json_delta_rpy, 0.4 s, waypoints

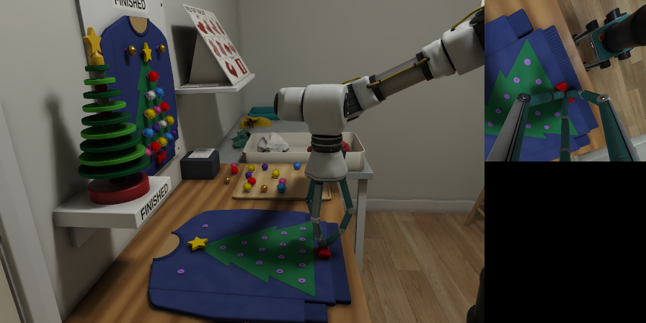R 422 41 867, 0 3 -100, -57 82 2, 2, tips 0 -9 199, 7 4 200, -4 2 199. Base. Camera 466 717 1281, 17 -93 -32, -98 -16 -6

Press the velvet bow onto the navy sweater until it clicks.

{"arm": {"position": {"x": -0.2, "y": -0.2, "z": -5.9}, "rotation": {"roll": 0.2, "pitch": 0.3, "yaw": 0.2}, "grip": 0.00, "thumb": {"thumb_x": 0.0, "thumb_y": 6.9, "thumb_z": -1.3}, "index": {"index_x": -8.4, "index_y": -5.1, "index_z": -2.0}, "middle": {"middle_x": 7.4, "middle_y": -4.4, "middle_z": -2.2}}, "base": {"forward": 0.0, "left": 0.2, "turn_left": 0.0}}
